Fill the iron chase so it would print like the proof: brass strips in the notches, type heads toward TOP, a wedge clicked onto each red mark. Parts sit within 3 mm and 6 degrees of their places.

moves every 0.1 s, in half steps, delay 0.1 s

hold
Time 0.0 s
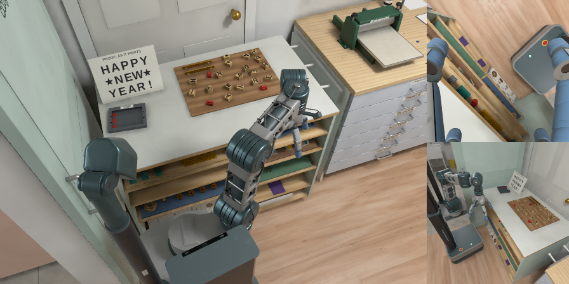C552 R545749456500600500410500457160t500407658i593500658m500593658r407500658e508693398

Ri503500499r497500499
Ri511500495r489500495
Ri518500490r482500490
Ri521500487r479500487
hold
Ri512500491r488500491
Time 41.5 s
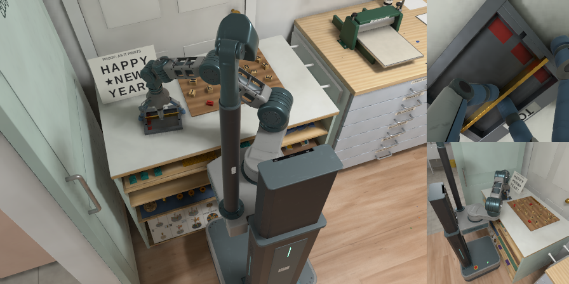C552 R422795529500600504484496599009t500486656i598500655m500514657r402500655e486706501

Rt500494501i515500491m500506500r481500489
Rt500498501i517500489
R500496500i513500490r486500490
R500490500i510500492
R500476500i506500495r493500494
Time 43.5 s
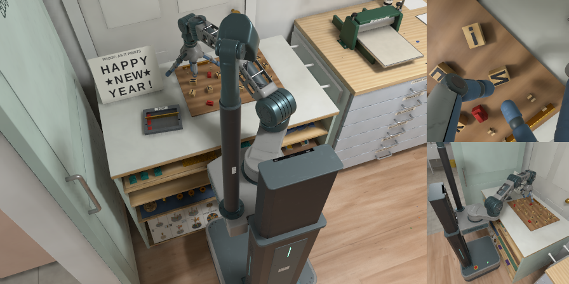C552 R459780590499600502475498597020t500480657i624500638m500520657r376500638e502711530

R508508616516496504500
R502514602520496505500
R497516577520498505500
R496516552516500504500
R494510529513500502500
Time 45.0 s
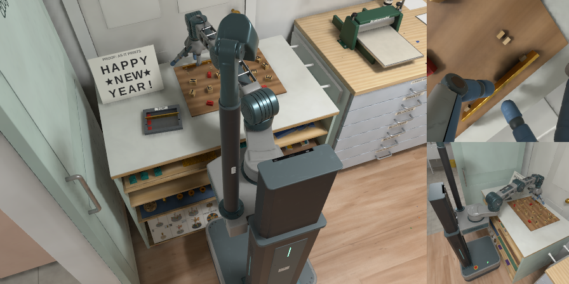C552 R460791615495599515471484594020t500480657i624500638m500520657r376500638e495725541

R502520501e502514505
R498510499e499506502
Re500502500
hold
Rt500499501
hold
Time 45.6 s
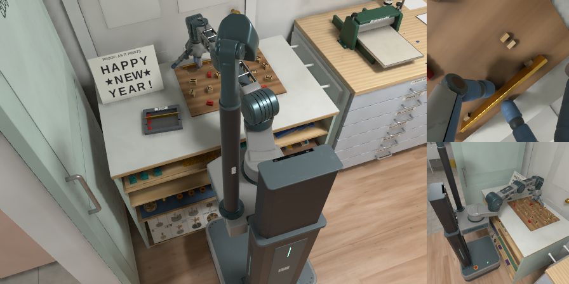C552 R460794615495599515471485594019t500481657i624500638m500520657r376500638e495727541

Rt500503501m500496501
R499500502t500504501
R499500502t500504500m500496500
Rt500505500m500494500
Rt500505500m500494500
Rt500505500m500495500
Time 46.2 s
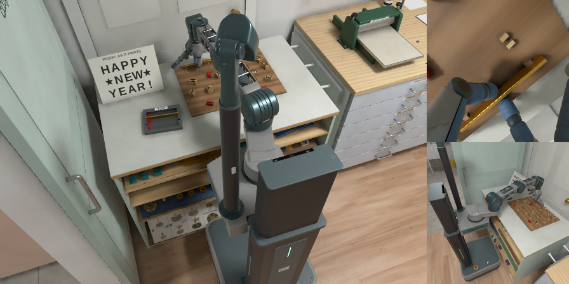C552 R460794615495599515471485594006t500488658i624500638m500513658r376500638e495727541

R500500500t500505500m500494500
Rt500503498m500494497
R500502500t500510494i497500502m500483490r505500504
Rt500517488i494500505m500474481r507500506
R500496500t500519487i493500506m500472479
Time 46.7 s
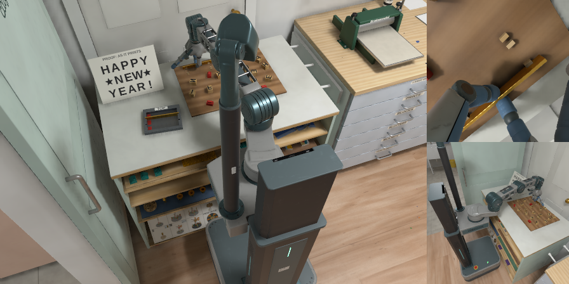C552 R460794615495599515471485594000t500491657i621500641m500509657r380500641e495727541

R500486500t500519488i493500505m500472480r507500505
R500470500503500499500i493500505r507500505
R500456500504500500500t500518489i493500505r507500505
R501458489502502501500i493500505r507500505
R504470475497502501500i493500505r507500505
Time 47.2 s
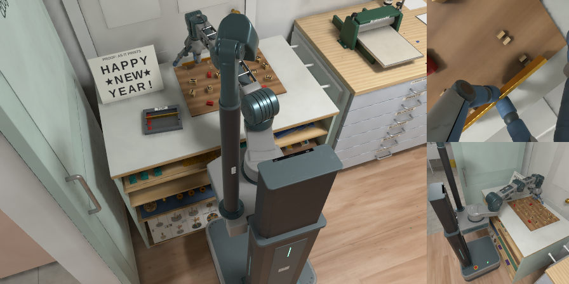C552 R460786615495599516471483594000t500491656i611500648m500509657r389500648e496723540

R503480445492502498500i493500504r507500504e523468476
R501480413487502495500i493500504r507500504
R498482389484504496500i493500504r507500504
R493488380484504496500i493500503r507500504
R488496377484504496500
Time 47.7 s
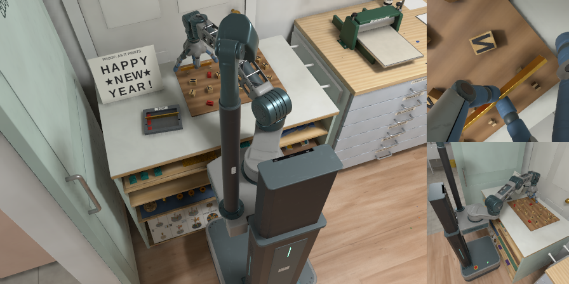C552 R460782592498600506473493596000t500491656i600500654m500509657r400500655e503711529

R479498377487504495500e516466446
R472498378490506497500e514470442
R466498382e507472443
R459500385497504501500
R451500388498504499500
